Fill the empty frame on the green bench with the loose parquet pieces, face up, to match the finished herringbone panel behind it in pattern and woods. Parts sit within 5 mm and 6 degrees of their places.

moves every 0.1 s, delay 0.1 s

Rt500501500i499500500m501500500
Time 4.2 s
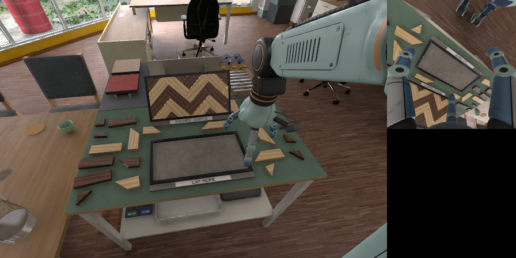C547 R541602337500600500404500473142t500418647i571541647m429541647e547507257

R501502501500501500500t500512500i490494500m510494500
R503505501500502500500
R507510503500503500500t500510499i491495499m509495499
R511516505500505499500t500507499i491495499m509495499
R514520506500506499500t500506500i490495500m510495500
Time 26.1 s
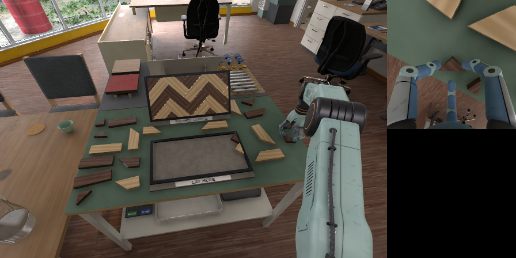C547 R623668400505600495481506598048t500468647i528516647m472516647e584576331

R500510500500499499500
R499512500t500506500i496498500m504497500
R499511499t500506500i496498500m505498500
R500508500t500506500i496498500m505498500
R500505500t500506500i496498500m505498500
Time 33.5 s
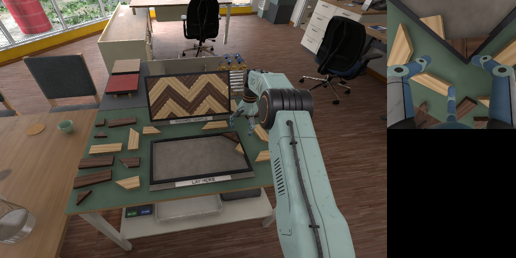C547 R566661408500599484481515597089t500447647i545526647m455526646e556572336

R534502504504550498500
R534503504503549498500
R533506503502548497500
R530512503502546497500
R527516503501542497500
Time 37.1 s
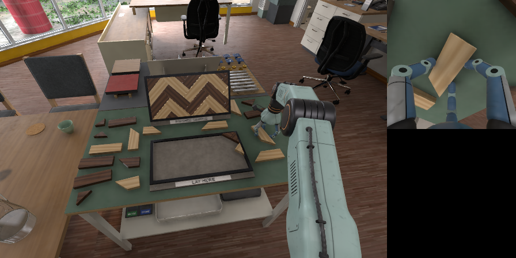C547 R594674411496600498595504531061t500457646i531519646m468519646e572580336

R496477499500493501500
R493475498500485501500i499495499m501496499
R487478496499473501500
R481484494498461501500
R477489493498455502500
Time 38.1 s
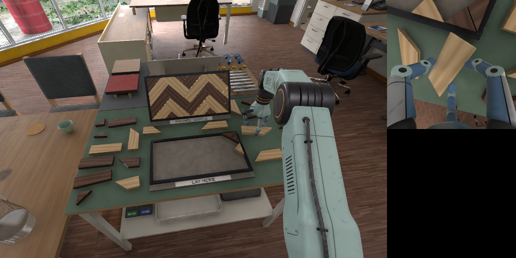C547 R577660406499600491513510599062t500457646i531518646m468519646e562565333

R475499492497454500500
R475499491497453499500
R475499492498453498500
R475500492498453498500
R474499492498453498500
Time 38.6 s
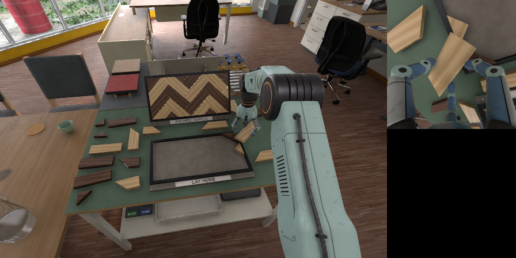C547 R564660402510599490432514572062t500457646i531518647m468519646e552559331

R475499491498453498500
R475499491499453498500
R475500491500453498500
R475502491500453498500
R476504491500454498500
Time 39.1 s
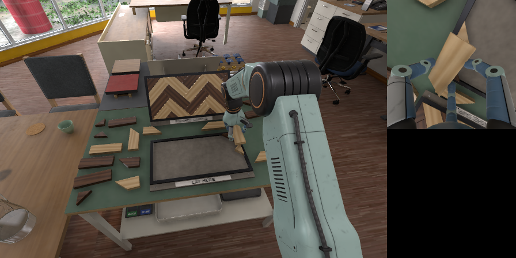C547 R549660397519598504403519482062t500457646i531518647m468519646e542549325

R478507492501456498500
R481509493501461498500
R487507495501471499500
R492504497501482500500
R496501498500492500500
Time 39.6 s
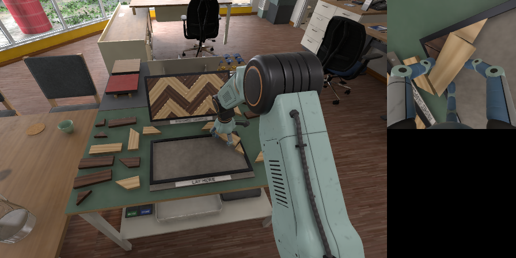C547 R540664394515597517436523427062t500457646i531518647m468519646e538544321

R499500499500498500500
hold
hold
hold
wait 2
R499504499
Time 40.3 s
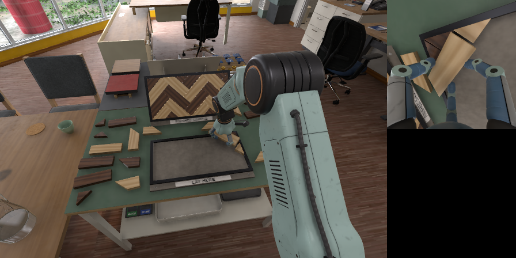C547 R539664394514597518441523422062t500457646i531518647m468519646e537543320

R499508498501501500500
R500510499
R500510500
R500510500
R500509500
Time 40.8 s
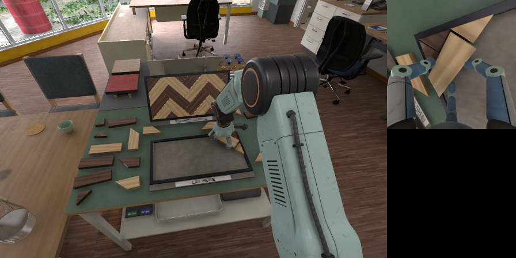C547 R538669393514597519441523423062t500457646i531518647m468519646e537545322

R501506500
R502504501
R503503501
R502502501
R501500501
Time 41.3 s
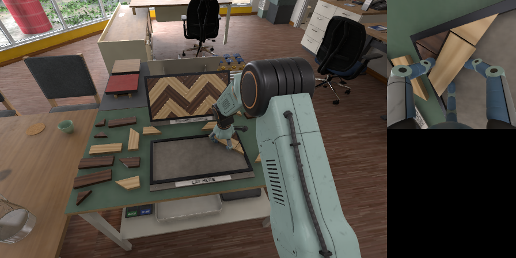C547 R539671394514597519441523423062t500457646i531518647m468519646e537547323

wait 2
R500500500
Rt500504500m500498500
Rt500501500i500499500m500499500
R502500500t500499500i501501500m499501500
R505500501t500497500i503502500m497502500
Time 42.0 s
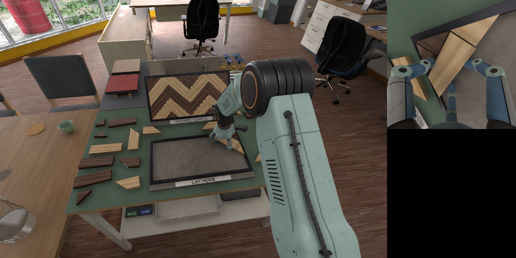C547 R539672394514597519441524423062t500456647i531518647m468519646e537547323

R507499501t500495500i505503500m495503500
R503496500t500495500i510505500m491504500
R498493500t500499500i511504500m492504500
R496489499t500502500i507502500m495502500
R497486499t500502500i501500500m499500500
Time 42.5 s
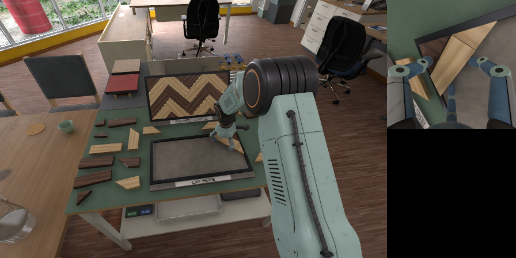C547 R541669394514597519441524423080t500451647i541524647m459524647e538546323

R499487500m501499500
R500490500
R500494500
hold
hold
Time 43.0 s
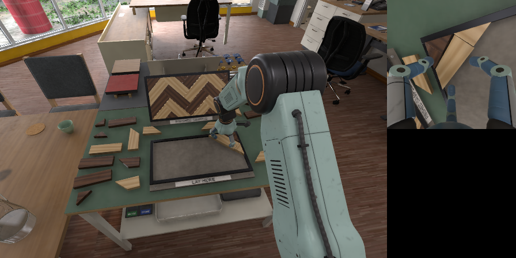C547 R540664394514597519441524423079t500453647i541523647m459524647e538543320

hold
R498498493499501500500t500512500i490494500m510494500
R495495483498502501500
R491491468496504502500t500512500i489494500m510494500
R488490454493506503500t500503499i496498499m504498499
R486493446492506504500t500505499i494497499m506497499
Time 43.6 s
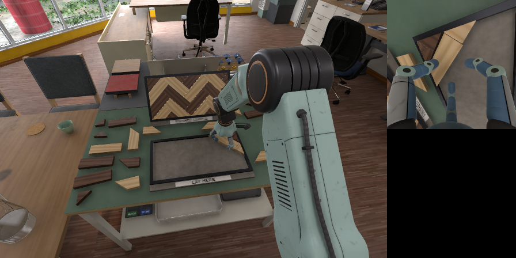C547 R538662389513598517439521424060t500463647i533519647m467519647e537539316

R485498443492506504500t500502500i498499500m502499500
R484500442491507505500t500504499i495497499m504498499
R484501443491507505500t500501500i499499500m501499500
R486501447492506505500t500499500i501500500m500500501
R488501454493505504500i502501501
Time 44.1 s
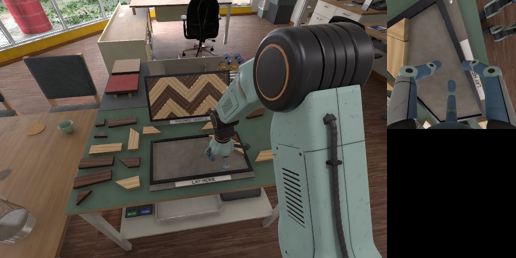C547 R530660358507600502429506430046t500469646i527515646m473516646e536528305

R491501467494504503500
R495501480496503502500
R498500491
hold
hold
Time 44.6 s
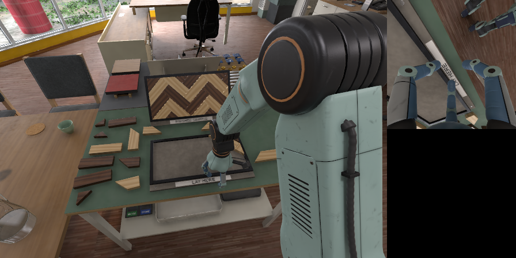C547 R525661340501600493424496436049t500468646i528516647m472516647e535524300

hold
B501501500
B502503499
R499500500 B505507498
B507512498
B510516497
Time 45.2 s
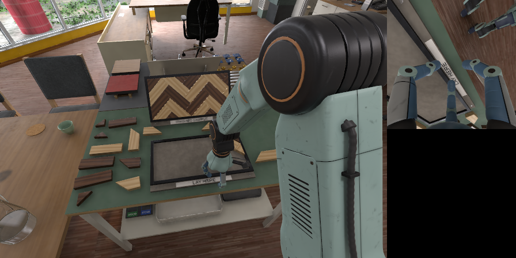C547 R524660340501600493424496436049t500468646i528516647m472516647e535524300

B512519496
B515521495
B517524494
B518528494
B519530494
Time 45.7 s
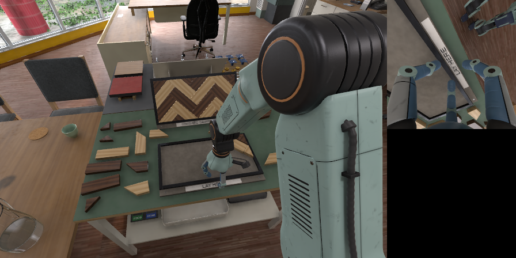C547 R524660339501600493424496436049t500468646i528516647m472516647e535524300

B521532493
B523534492
B524535492
B524537492
B525537492
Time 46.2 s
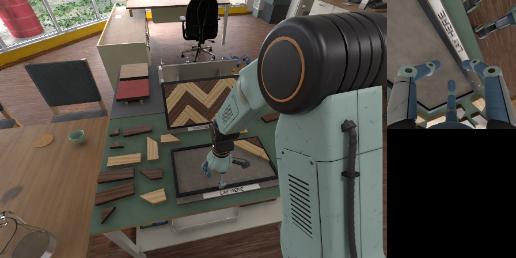C547 R524660339501600493424496436049t500468646i528516647m472516647e535524300

B525538492
B525538492
B525537491
B525536492
B524536492
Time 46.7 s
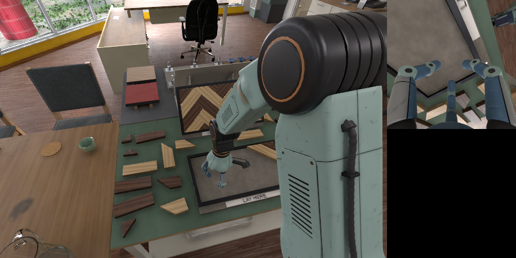C547 R525660339501600493424496436049t500468646i528516647m472516647e535524300

B522534493
B521532493
B520530493
B518527494
B516524495
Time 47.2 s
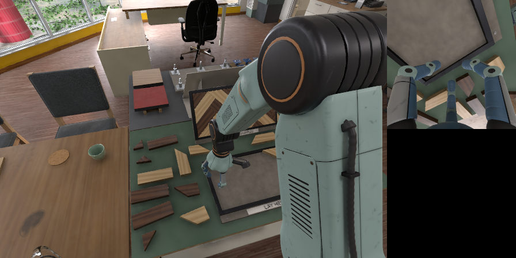C547 R525660339501600493424496436049t500468646i528516647m472516647e535524300

B514521495
B512518496
B509514497
B507510498
B504506498
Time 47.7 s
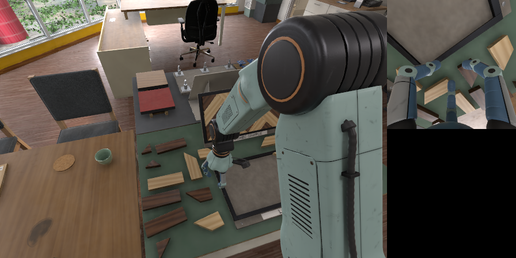C547 R525660339501600492424496436049t500468646i528516647m472516647e536524300

hold
hold
hold
hold
hold
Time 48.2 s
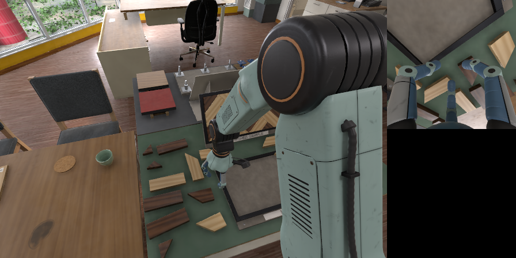C547 R525660339501600493424496436049t500468646i528516647m472516647e535524300

R492501503
R482502506
R467501512
R453500517
R444500520
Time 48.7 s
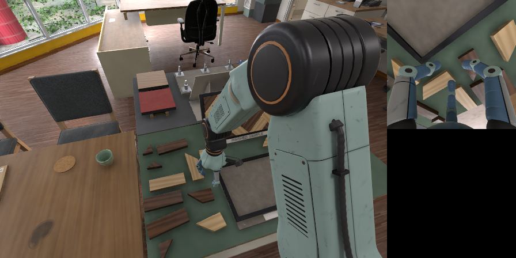C547 R517661342501600493424496436049t500468646i528516647m472516647e531526301

R442501521
R441500521
R441500521
R442501522
R442503522
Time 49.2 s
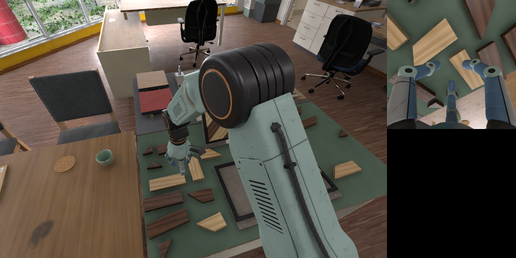C547 R485661354502600492424496436049t500467646i528516647m472516647e516537307

R447511519
R454519517
R468518512
R480512507
R491505504
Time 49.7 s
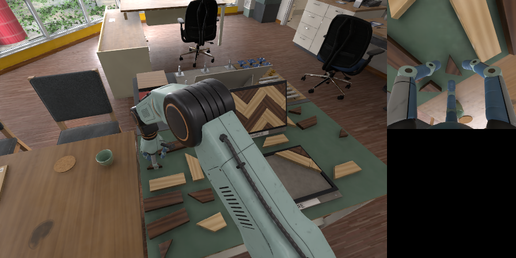C547 R459667364502600492424496436049t500468646i528516647m472516647e502555313

hold
hold
hold
hold
hold
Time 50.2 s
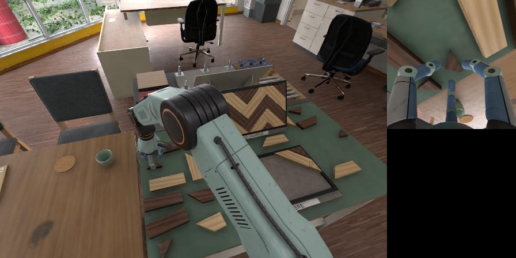C547 R457668365501600492424496436049t500467646i528516647m472516647e500557314

hold
R500505498t500504501i495498500m505497500
R501510497500501500500
R501513498t500504501i495497500m505497500
R501512499t500506500i495497500m505497500
R500509499t500506500i495497500m505497500
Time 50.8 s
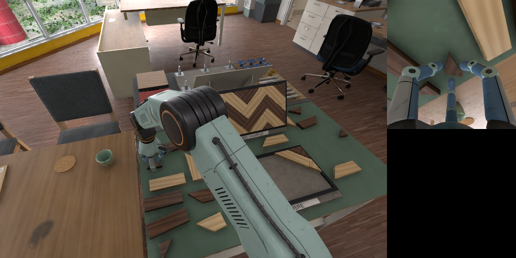C547 R457673364501600492423496436039t500472647i523514647m477513647e500558314

R500505500t500506500i495497500m505497500
Rt500506500i495497500m505497500
R500501500t500506500i495497500m505497500
Rt500502499i497498499m503498499
Rt500504497i494496496m506496496
R500499500
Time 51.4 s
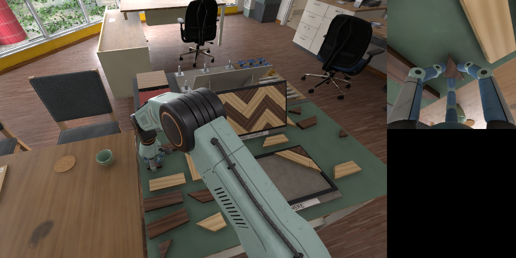C547 R457674364501600492423496436026t500479648i519511648m482510648e499560315

R500492500i494497497m506497497
R501484500500501501500m505498498
R509474499500507500500
R520467498500516500500
R538469496500529500500
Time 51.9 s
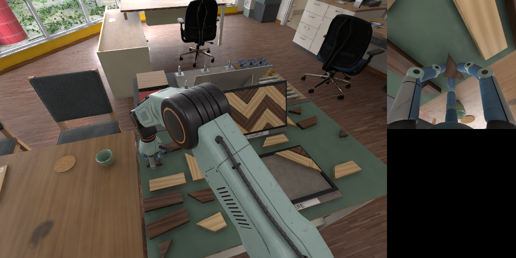C547 R459668364500600493420496440026t500479646i518510646m482510647e502555313

R553477495499540500500
R562488494498546500500
R567496493498548500500
R568499493499548500500
R567500493499548500500
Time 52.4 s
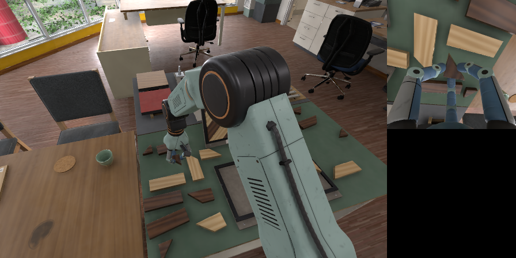C547 R487658361494600493401495510026t500479646i518511646m482510647e520536308

R567500493499548500500
R568500493499549500500
R567500492499548500500
R567500492500548500500
R567500493500548499500
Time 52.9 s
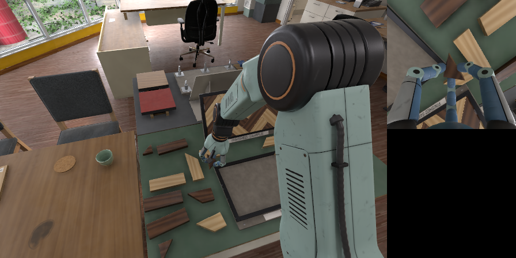C547 R524658356489599500449494586026t500479646i518511646m482510647e538527304

R567500493499548499500
R567500493500548500500
R568500493500548500500
R566500493500548499500
R567500493500548499500t500504499i495497498m506498498
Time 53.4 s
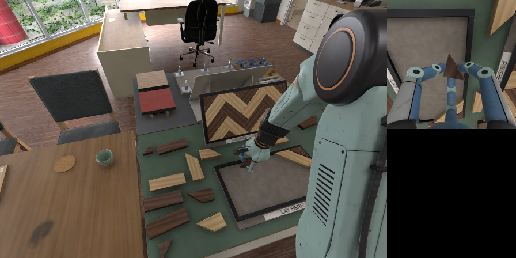C547 R557657353492599508529494596026t500479646i518511646m482510647e554523300

R567500493500548499500
R567501493499548499500
R566500494499548499500
R566500494500548498500
R567500494500548498500
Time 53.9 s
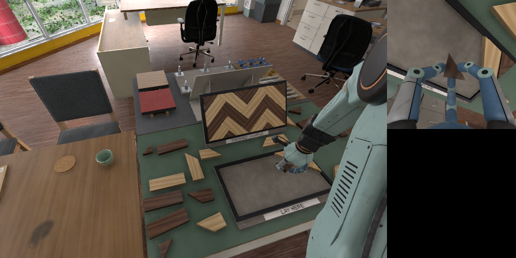C547 R594657348501599511594495534026t500479647i518511646m482510647e568525299

R566502494499547498500
R562509495499545498500
R553516496499540498500
R538516498500530498500
R524513499500519499500
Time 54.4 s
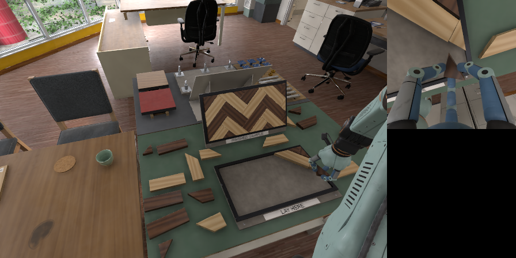C547 R632661344510599504582494443026t500479647i518511646m482510647e585533302

R511507500500508499500
hold
R499501501
hold
hold
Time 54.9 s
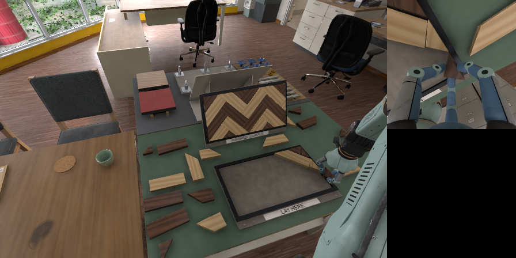C547 R638664343512599502570493429026t500479647i518511646m482510647e589537304

hold
hold
R498500498
R496500496501500500500
R496503497
R499507499
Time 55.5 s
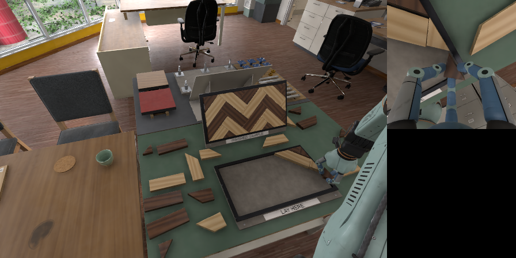C547 R637664343512599502571493429026t500479647i518511646m482510647e588536303

R500510500
R500510500
R500510500
R500510500
R501507500
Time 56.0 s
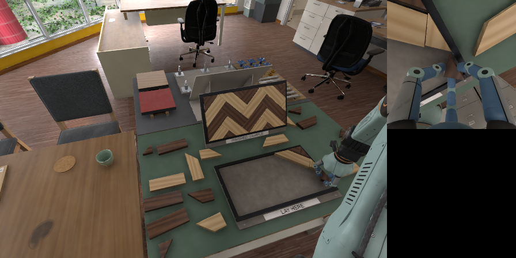C547 R637669342512599503571494429026t500479647i518511646m482510647e590539305

R502504500
R503502500
R503501500
hold
hold
